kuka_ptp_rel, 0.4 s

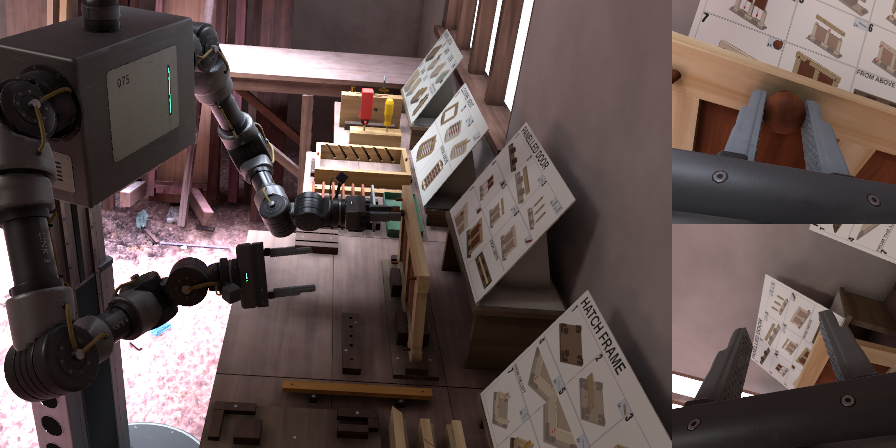R joints 35 33 -95 122 63 -22 -101, 501 -69 338, 87 48 10, 30 -36 -88, 56. L joints 3 37 -48 102 68 -17 -150, 535 409 233, 94 35 5, 34 -93 11, 30. Torso joints 911. Base. Camera 878 -1045 1015, -28 83 -49, 93 36 7

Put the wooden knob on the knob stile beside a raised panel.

R: PTP_REL {A1 0.10, A2 -0.02, A3 0.02, A4 -0.17, A5 -0.10, A6 -0.07, A7 0.23}
L: PTP_REL {A1 1.54, A2 0.58, A3 0.91, A4 0.62, A5 -2.27, A6 -4.98, A7 -0.22}
L: GRIP(42.1)
